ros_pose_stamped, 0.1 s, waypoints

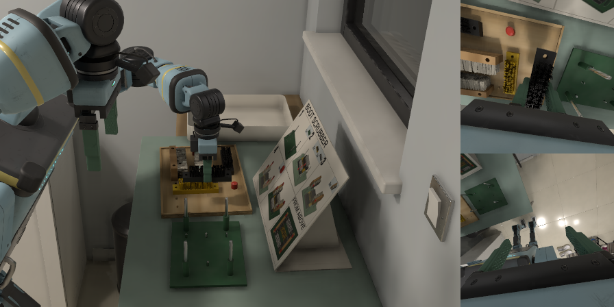R 352 -251 495, 0 0 -100, 0 -100 0, 110. L 480 300 109, 1 0 -100, 11 -99 0, 31. Base. Camera 580 -1086 960, -2 87 -49, 100 4 3
right_pose: {position: {x: 0.3523, y: -0.2507, z: 0.4947}, orientation: {x: -1.000, y: 0.000, z: 0.001, w: 0.000}}
right_gripper: {position: 0.1100}
left_pose: {position: {x: 0.4801, y: 0.3005, z: 0.1091}, orientation: {x: 0.999, y: 0.054, z: 0.004, w: 0.001}}
left_gripper: {position: 0.0311}
base: {forward: 0.0000, left: 0.0000, turn_left: 0.000}

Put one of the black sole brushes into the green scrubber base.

right_pose: {position: {x: 0.3515, y: -0.2507, z: 0.4948}, orientation: {x: -1.000, y: 0.000, z: 0.000, w: 0.000}}
left_pose: {position: {x: 0.4773, y: 0.2825, z: 0.1389}, orientation: {x: 1.000, y: -0.015, z: 0.001, w: -0.002}}
left_gripper: {position: 0.0198}
base: {forward: -0.0004, left: -0.0004, turn_left: 0.000}
